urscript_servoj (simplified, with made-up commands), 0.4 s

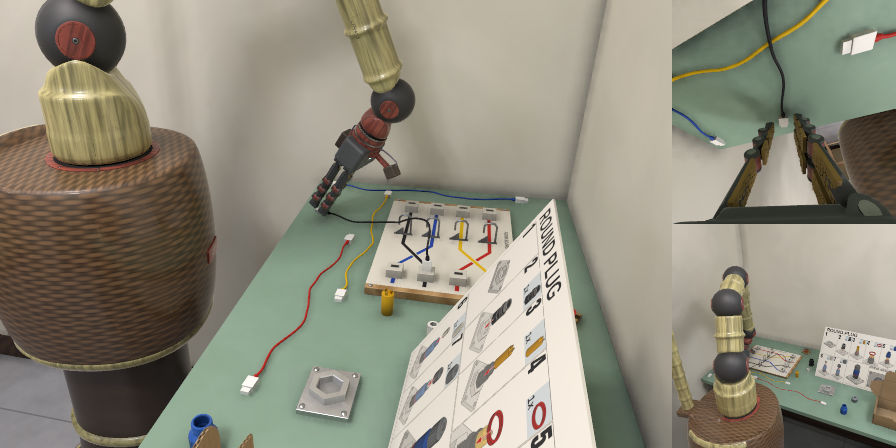R joints -16 24 48 86 30 50 -159, 400 219 36, -46 26 -85, -50 -86 1, 32. Torso joints 254. Camera 468 -887 531, -4 89 -45, 100 4 0
servoj([-0.2843, 0.4182, 0.8354, 1.4942, 0.5238, 0.8709, -2.7679])
rq_move(194)
set_torso([0.254])

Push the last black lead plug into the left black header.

servoj([-0.2855, 0.4351, 0.8470, 1.4828, 0.5383, 0.8548, -2.7848])
